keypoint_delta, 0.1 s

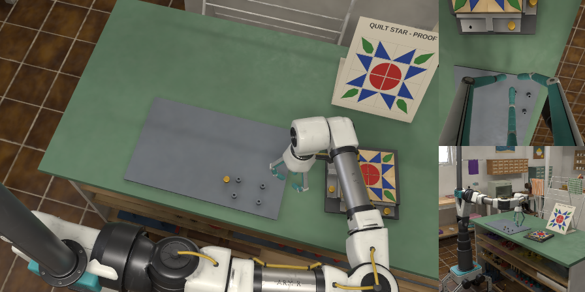R 205 1249 457, 0 100 0, -59 0 -81, 30, tips 0 -21 199, 19 11 199, -18 11 199. Base. Camera 1333, 0 91 41, 100 0 0

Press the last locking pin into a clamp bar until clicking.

R427499507496501496502501503t500500500i500500500m499500500
